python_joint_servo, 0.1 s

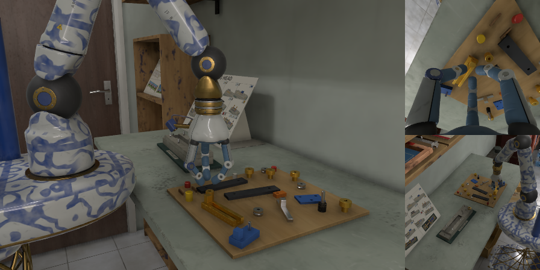R joints 25 16 -6 130 3 35 -46, 350 -171 82, -1 0 -100, 98 22 -1, 18, tips 0 -20 145, 13 8 144, -13 8 144. Torso joints 587. Base. Camera 39 -784 351, 42 87 -24, 90 -44 -1
arm.servo_j([0.431, 0.282, -0.112, 2.269, 0.054, 0.603, -0.800])
arm.gripper.move(0.018)
arm.move_thumb(0.000, -0.020, 0.145)
arm.move_index(0.013, 0.008, 0.144)
arm.move_middle(-0.013, 0.008, 0.144)
torso.move(0.587)
base.move(0.000, 0.000, 0.000)

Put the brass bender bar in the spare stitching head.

arm.servo_j([0.439, 0.287, -0.110, 2.280, 0.069, 0.583, -0.801])
arm.gripper.move(0.028)
arm.move_thumb(0.000, -0.023, 0.146)
arm.move_index(0.020, 0.012, 0.147)
arm.move_middle(-0.020, 0.012, 0.147)
